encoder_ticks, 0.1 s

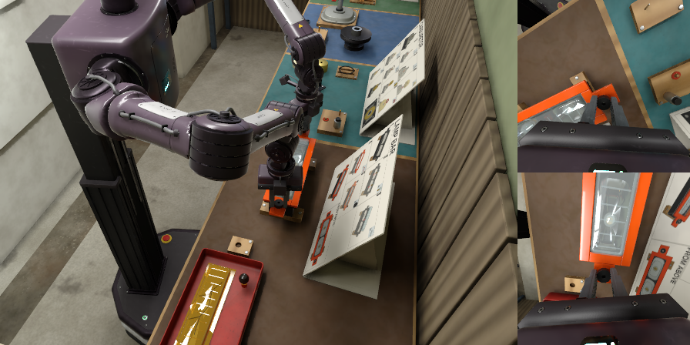R joints 103 35 -122 111 -63 1 -107, 421 -146 111, 0 0 -100, 100 1 0, 23. L joints 102 33 -123 96 -63 7 109, 488 170 110, 0 0 -100, 69 73 0, 23. Torso joints 825. Base. Camera 415 -850 950, -5 69 -72, 100 7 0
3216,2447,661,3307,1326,2064,826,23,3207,2421,653,3140,1331,2133,3285,23,825,0,0,2048

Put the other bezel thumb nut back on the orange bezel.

3180,2462,706,3301,1292,2046,1142,17,3234,2403,609,3143,1364,2153,2967,17,825,0,0,2048
